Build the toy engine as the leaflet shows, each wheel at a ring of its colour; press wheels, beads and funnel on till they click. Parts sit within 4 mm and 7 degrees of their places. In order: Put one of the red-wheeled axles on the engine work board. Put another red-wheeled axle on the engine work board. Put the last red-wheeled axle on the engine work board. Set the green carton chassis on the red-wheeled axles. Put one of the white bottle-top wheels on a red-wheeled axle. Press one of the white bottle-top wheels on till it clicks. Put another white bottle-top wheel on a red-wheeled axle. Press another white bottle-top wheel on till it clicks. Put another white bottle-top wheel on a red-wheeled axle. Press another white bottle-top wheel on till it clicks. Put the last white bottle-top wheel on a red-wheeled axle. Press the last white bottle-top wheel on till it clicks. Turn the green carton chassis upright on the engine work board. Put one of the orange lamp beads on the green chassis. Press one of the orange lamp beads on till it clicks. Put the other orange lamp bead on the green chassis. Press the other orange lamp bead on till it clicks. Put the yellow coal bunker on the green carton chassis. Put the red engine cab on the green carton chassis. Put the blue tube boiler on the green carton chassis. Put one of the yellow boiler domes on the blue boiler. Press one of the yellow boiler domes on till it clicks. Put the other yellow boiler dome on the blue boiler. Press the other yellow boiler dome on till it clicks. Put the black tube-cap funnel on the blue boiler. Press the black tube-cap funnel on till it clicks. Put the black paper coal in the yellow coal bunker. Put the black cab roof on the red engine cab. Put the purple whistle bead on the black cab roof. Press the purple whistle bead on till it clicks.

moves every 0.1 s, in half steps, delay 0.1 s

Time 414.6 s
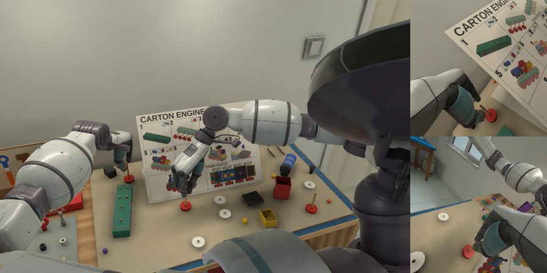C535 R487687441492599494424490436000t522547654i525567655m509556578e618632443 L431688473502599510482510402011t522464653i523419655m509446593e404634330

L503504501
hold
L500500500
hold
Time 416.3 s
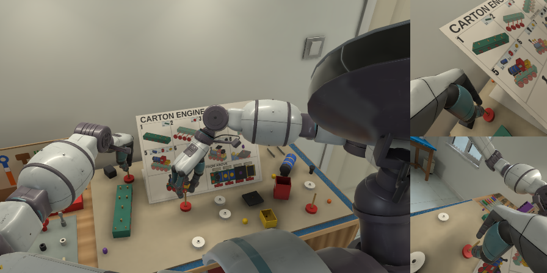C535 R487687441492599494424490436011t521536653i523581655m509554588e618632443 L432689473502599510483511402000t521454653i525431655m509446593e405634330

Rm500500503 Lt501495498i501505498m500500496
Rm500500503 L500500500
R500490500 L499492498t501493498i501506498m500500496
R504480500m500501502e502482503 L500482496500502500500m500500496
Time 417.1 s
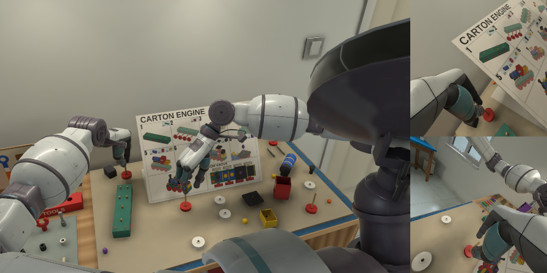C535 R493681441491599494423490437012t521536653i523581655m509555593e622629443 L430681470502600509479510403000t521453653i525432655m509445585e403631329

R610494504499504498500 L490404455493512499500m500500496e483458475
R613494505e607492478 L488402451492514498500e485460478
R613494505498502501500e607492474 L493406451492516498500m500499497e489462481
R613496505498502501500e606492468 L501414453492516498500e491468484
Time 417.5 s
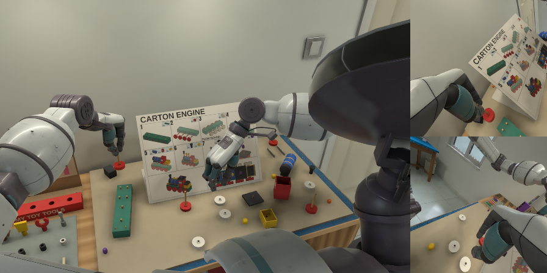C535 R516679442491600495422490438012t521536654i523581655m509555593e644627440 L428661461503600505471506405000t521454653i525433655m509445581e400623323

R613498505497502499500e601492463 L522434453492516498500e494476490
R613496505497502499500e598490458 L542450456492518498500e496480493
R613496505499502498500e596488455 L566472458489520497500
R614496507499504498500e596484450 L586488461489520497500
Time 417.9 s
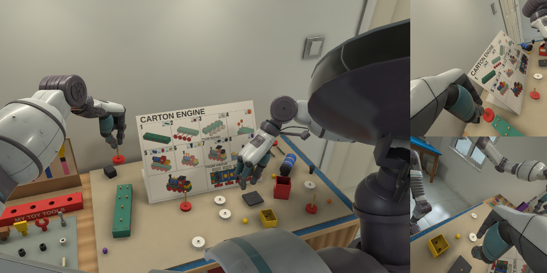C535 R540678443490599495421489440012t521536654i523581655m509555593e666626432 L434648451505600500459502409000t521454653i525433655m509444579e398617320

R612496508e589486447 L599500460490520499500
R613496505497502499500e585488443 L603504462492520498500
R613496505499502498500e581484440 L605506461492522498500
R611498506499504498500e577478440 L603510458492522498500
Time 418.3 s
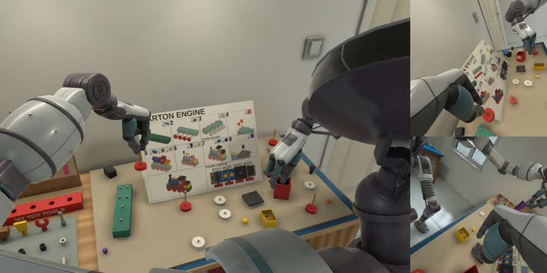C535 R567677444491599495419489442012t521536654i523581655m509555593e690622417 L457647441505600492445497417000t521454653i525433655m509444579e399617322

R607500506 L593512449496522498500
R596502503 L580516438500522496500
R570506502500502500500 L563520425506524494500
R542512501 L550528414511526496500e487508436
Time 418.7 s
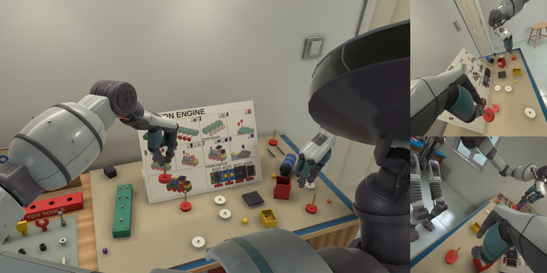C535 R586678444490599494418489443012t521536654i523581655m509555593e701619407 L473650430505599491434497425000t521453653i525433655m509444579e399619322

R519512501499500498500 L537538408514528497500e484504419
L528544408515528494500
R498504501 L520558422515526494500
L514570439511524496500
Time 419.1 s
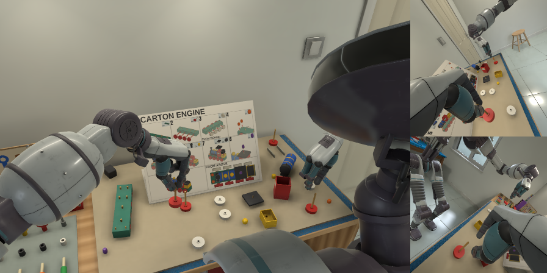C535 R589679445491599494418489444012t521536654i523581655m509555593e704619404 L481658412507600501420506440000t521454653i525433655m509444579e396620306

L510584460507522496500
L504592479502520496500
L502590492501518497500
L500580500500514500500e505522509
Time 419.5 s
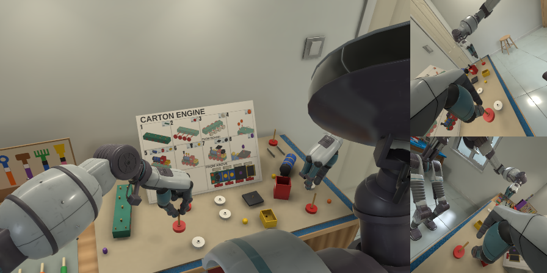C535 R589680445491599494418489444012t521536654i523581655m509555593e704619404 L483678405510599505411511455000t521454653i525433655m509444579e396627297

L498558501500508500500
L500538500500504500500
L502522499
L500510500
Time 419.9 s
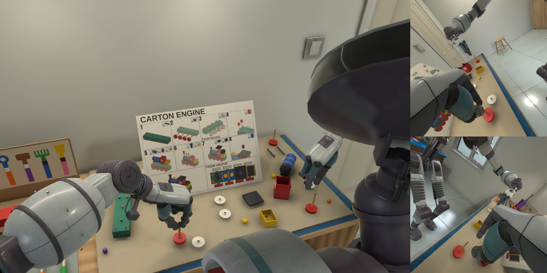C535 R589680445491599494418489444012t521536654i523581655m509555593e704619404 L483687405510599505409511459000t521454653i525433655m509444579e397630298

hold
L500500500
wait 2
R502506496 L498502497
R507512492 L495506496
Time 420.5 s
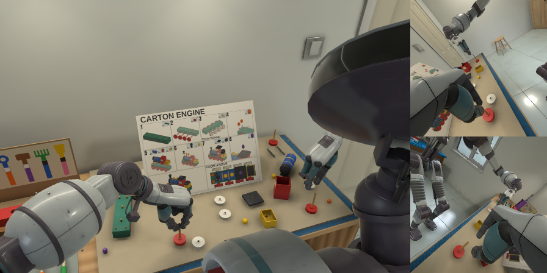C535 R589680444491599494418489444012t521536654i523581655m509555593e704619404 L483688404510599505409511459000t521454653i525433655m509444579e397630297

R508520486500498500500 L495508496
R510526485 L497506499
R510528485 L498506501
R511524487 L500506500
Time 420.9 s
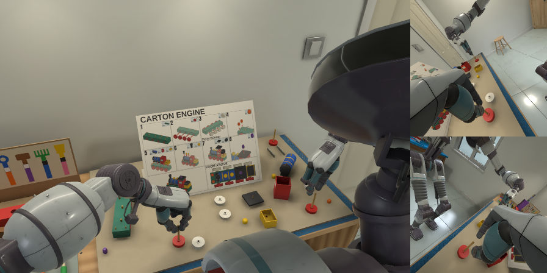C535 R591684442491599494419489443012t521536654i523581655m509555593e705619402 L482689404510599505409511459000t521454653i525433655m509444579e397630297

R507516492
R504508495
R501504497
hold
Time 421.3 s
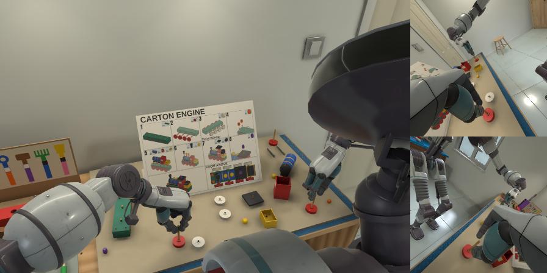C535 R592687440491599494419489443012t521536654i523581655m509555593e706620401 L482689404510599505409511459000t521453653i525433655m509444579e397630297

hold
hold
Rt500504500i501495500 Lt501497499i500503499
Rt500506500i501493500 Lt500499500i500501500
Ri501493500 Lt500501500i500499500
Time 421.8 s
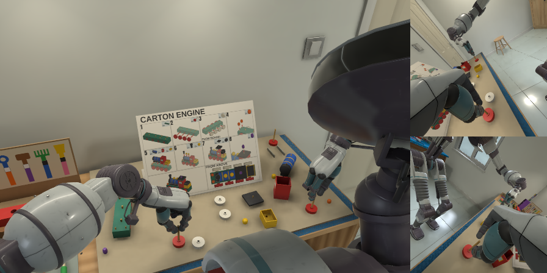C535 R592687440491599494419489443009t522537654i524579655m509555593e706620400 L482689404510599505409511459000t521454653i525432655m509444579e397630297

Rt500505500i501493500
Rt500505500i501493500 Lt500501500i500499500
Rt500505500i501493500 Lt500501500i500499500
Rt500505500i501494500 Lt500506500i499494500m500500501
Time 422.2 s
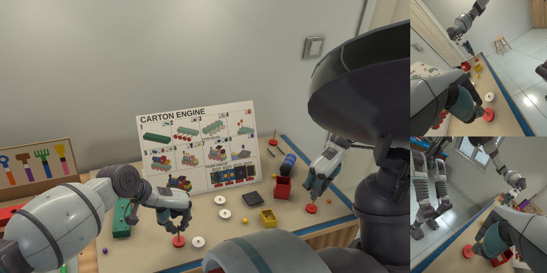C535 R592687440491599494419489443000t522544654i525569656m509555593e706620400 L482689404510599505409511459000t521455653i525431655m509444579e397630297

Rt500505499i500496499 Lt501509500i499489499m500499504
Rt500503499i500495499 Lt501509500i499490500m500500506
Rt501507498i501493498m500499497 Lt500505500m500501510
Rt501508497m500499496
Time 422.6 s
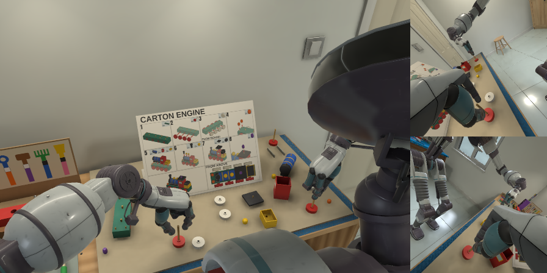C535 R592687440491599494419489443000t521545654i525566655m509555593e706620400 L482689404510599505409511459011t521464653i524421655m509444584e397630297

Rt501509498i501492498 Lm500499504
R500496500t501509498m500500496 L500494500m500500503
R500486500m500500496 L500486500
R496474500500504500500 L496472500501498502500m500500502
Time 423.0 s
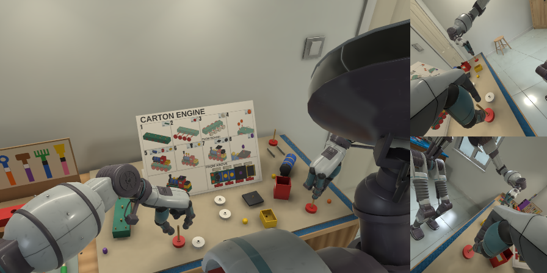C535 R592687440491599494419489443000t521545654i525565655m509554588e706620400 L482689404510599505409511459012t521465653i524420655m509445590e397630297

R488462500500506500500m500500496e501484502 L487456501498494501500m500500502
R473454497500510500500 L469440502498486501500
R453454494500512500500t502509497m500500496 L451430503499476498500
R432464490500516500500 L438424501499470498500
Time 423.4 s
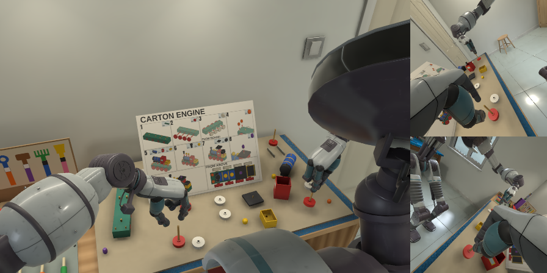C535 R587678440491599495415489449000t521545654i525564655m509554583e706617402 L476677404509599505414510450012t521465653i524420655m509445593e396624292

R411474489500518500500i501494498m500501497 L432422502499466498500
R396484488500518500500t502510497e454506549 L432424502499466498500
R389492487500518500500e444508555 L435428503499468498500
R387496488500520500500m500501499e439510555 L444440502499472498500
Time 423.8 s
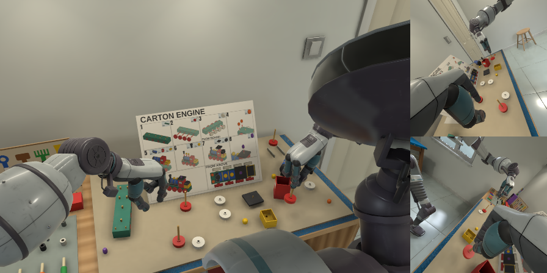C535 R566673437491599496409490460000t521545654i525564655m509555580e696619412 L462660405509599506429511431012t521465653i524420655m509445593e395616281

R386496486501520502500e435508555 L460456502500480500500
R385498485501518502500e429508557 L478476501500488500500
R385498487501518502500e423508555
R385500487501520502500e418506554 L498498501
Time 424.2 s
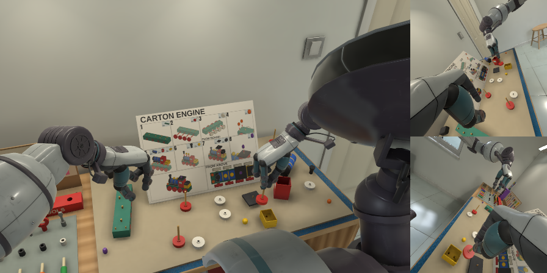C535 R542673435491599497404490473000t521545654i525564655m509556579e681620424 L456654405509599507436511424012t521465653i524420655m509445593e395613278

R385500487501520502500e414504551
R386504486501520502500e406504549
R386504486501520502500e404504545
R385504485503518501500e397506542
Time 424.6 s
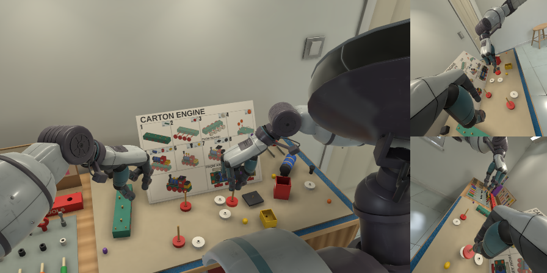C535 R521673432490599497402490486000t521545654i525564655m509556579e666621432 L456654405508599507436511424012t521465653i524420655m509445593e395613278

R385504487503518501500e394508537
R392510488503520501500t503511497e397512529
R404522488501520502500e406518521
R421530490501516502500
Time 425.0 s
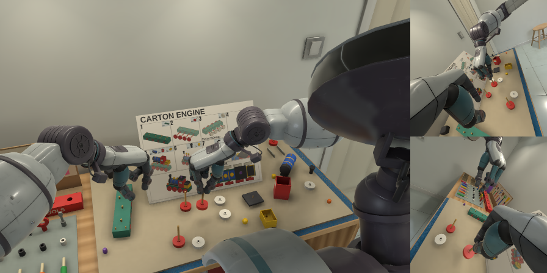C535 R495675429490599499401490501000t521545654i525564655m509556579e639623442 L456654405508599507436511424012t521465653i524420655m509445593e395613278

R441538494503514501500
R463538496503512501500
R483536498
R494528501501504502500t503510497i501496499
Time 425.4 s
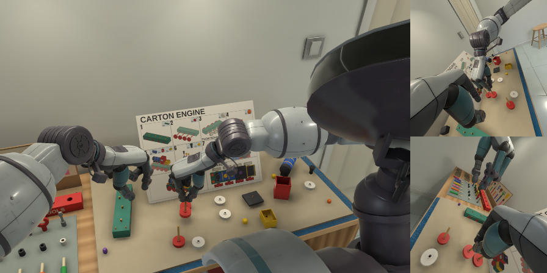C535 R486682428490599500401490508000t521545654i525564655m509556579e630628442 L456654405509599507436511424012t521465653i524420655m509445593e395613278

R499516503t502507498i500498499m500499501
R500506500m500499503
Ri500497499m500499504
Rm500500504
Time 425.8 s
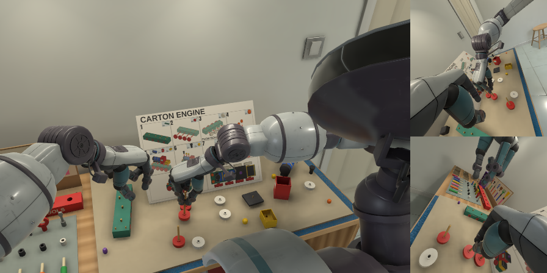C535 R486684429489599501401489509000t521544654i525564655m509555581e630630442 L456654405509599507436511424012t521465653i524420655m509445593e395613278

hold
hold
R497506502500500496500
R491510505499500494500
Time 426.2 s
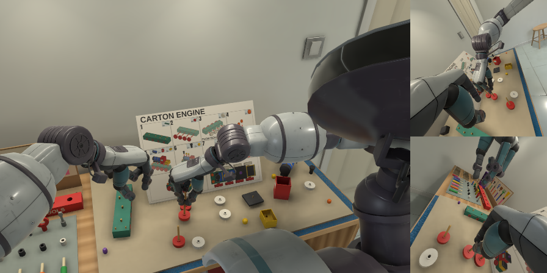C535 R486685429490600501401490509000t521544654i525564655m509555584e630630442 L456654405509599507436511424012t521465653i524420655m509445593e395613278

R490510503
R497510502
R501508502
R503506501
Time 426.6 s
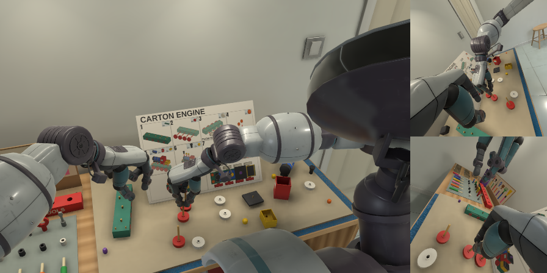C535 R484687429492600500401492509000t521544654i525564655m509555584e628630442 L456654405509599507436511424012t521465653i524420655m509445593e395613278

hold
hold
hold
Rt501504499i500499500
Rt500499500i500501500
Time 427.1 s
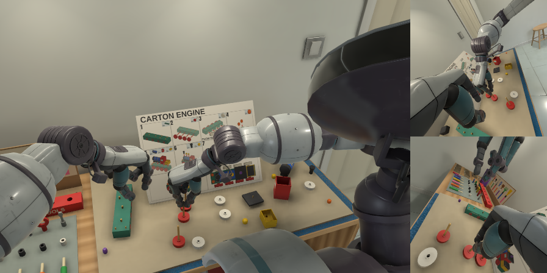C535 R484687429492600500401492509000t521545654i525565655m509555584e628631442 L456654405509599507436511424012t521465653i524420655m509445593e395613278

hold
hold
Rt500499500i500501500
Rt500499500
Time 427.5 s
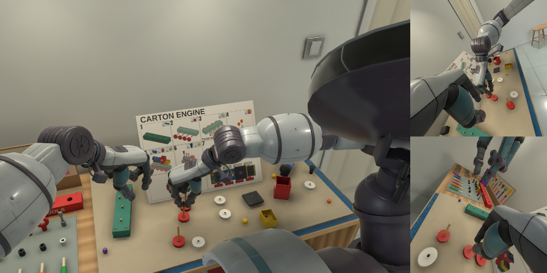C535 R485687429492600500401492509000t521543654i525566655m509555584e628631442 L456654405509599507436511424012t521465653i524420655m509445593e395613278

Rt500495500i499505501
Rt500493499i498509500m500499504
Rt500491500i498512500m500499506
Rt501492499i499511499m500500507
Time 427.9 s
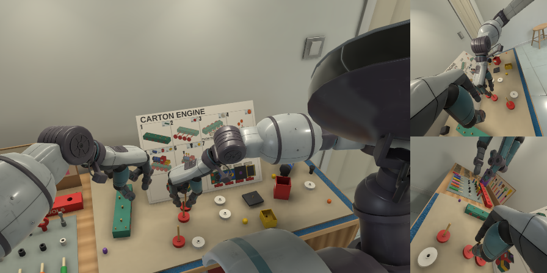C535 R485687429492600500401492509005t521538653i524572656m509554586e628631442 L456654405509599507436511424012t521465653i524420655m509445593e395613278

Rt500496500i499507500m500499504
Ri500503500m500500503
Rt500502500
Rt500503500
R500496500
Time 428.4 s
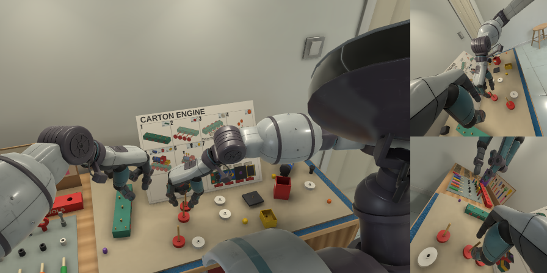C535 R485687429492600500401492509014t521533653i523581655m509554592e628631442 L456654405509599507436511424012t521465653i524420655m509445593e395613278

R500488500t500502500
R500474500
R500458500e498470505
R500438500e498456508
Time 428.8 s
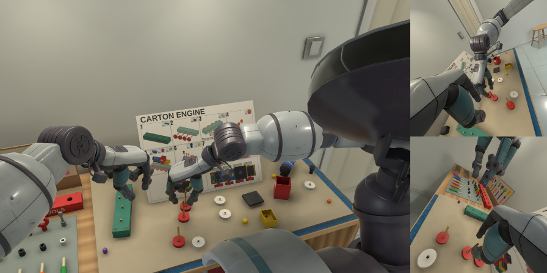C535 R485684429492600500401492509011t521536653i523581655m509554593e628630442 L456654405509599507436511424012t521465653i524420655m509445593e395613278

R498418501
R499404498
R500392500
R503392505e498438505
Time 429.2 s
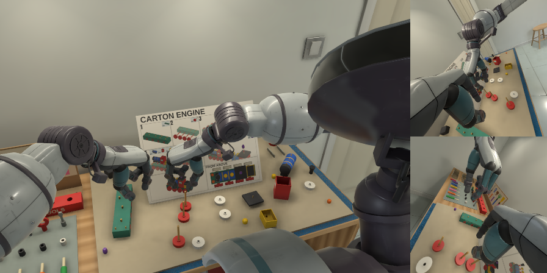C535 R484663429492600501401492509011t521536653i523581655m509554593e628617444 L456654405509599507436511424012t521465653i524420655m509445593e395613278

R508398514e505436504
R518406524500498500500
R531418538
R542426554
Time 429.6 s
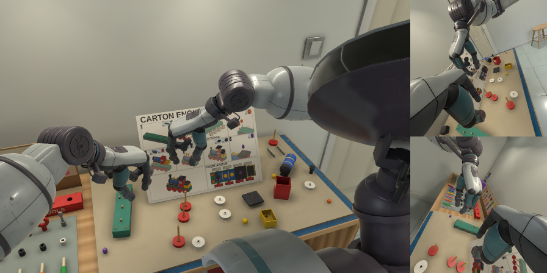C535 R487645432492600501401492508011t521536653i523581655m509554593e629608445 L456654405509599507436511424012t521465653i524420655m509445593e395613278

R552438567
R556444574e550476490
R561446578e547478489
R562446580500500500500e549482488
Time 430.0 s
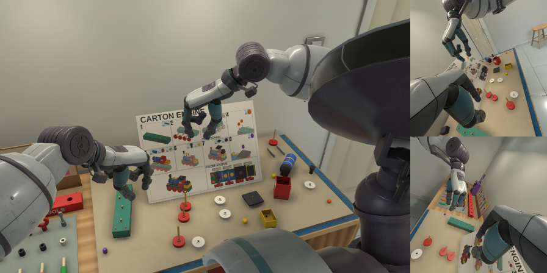C535 R500629449491600501401491508011t521536653i523581655m509554593e641602443 L456654405509599507436511424012t521465653i524420655m509445593e395612278

R561450578e538486490
R561446578e534486490
R561448578500500500500e527486491
R561448578e527488491
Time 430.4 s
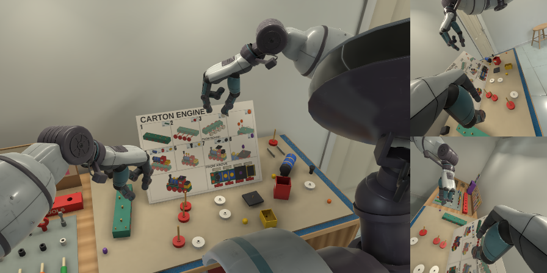C535 R512620463491600500401491508011t521536653i523581655m509554593e647600441 L456654405509599507436511424012t521465653i524420655m509445593e395612278

R562448580e521486493
R562456580e515488494
R561466578500498500500e513488495
R561486578
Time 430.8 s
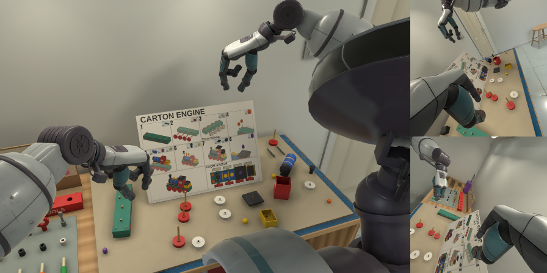C535 R527609482490600500401490507011t521536653i523581655m509554593e653597439 L456654405509599507436511424012t521465653i524420655m509445593e395612278

R563506579
R563520582
R562538580
R562548580e511520496
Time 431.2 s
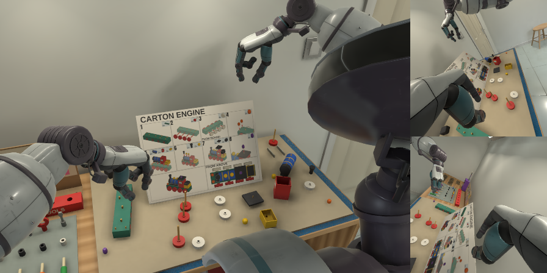C535 R539612497491600500401491507011t521536653i523581655m509554593e655599438 L456654405509599507436511424012t521465653i524420655m509445593e395613278

R563548579503500501500e513518495
R563550579e504516500
R563550579
R562550580
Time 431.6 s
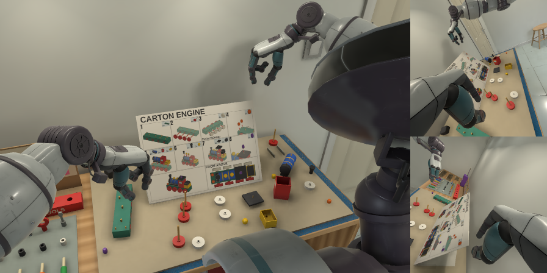C535 R552622513490599500401490507011t521536653i523581655m509554593e656603438 L456654405509599507436511424012t521465653i524420655m509445593e395613278

R562550580
R562550580
R560552577502500499500e471508510
R554558571e470506508
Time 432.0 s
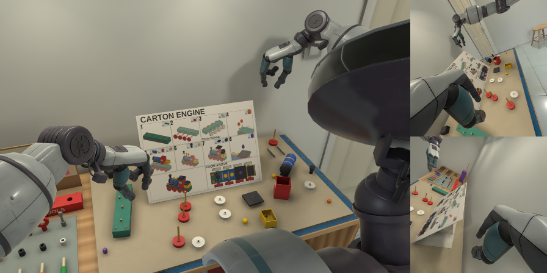C535 R566633530490599500401490507011t521536653i523581655m509554593e653608439 L456654405508599507436511424012t521465653i524420655m509445593e395613278

R544564558
R534580543502500499500
R521590529
R512602516
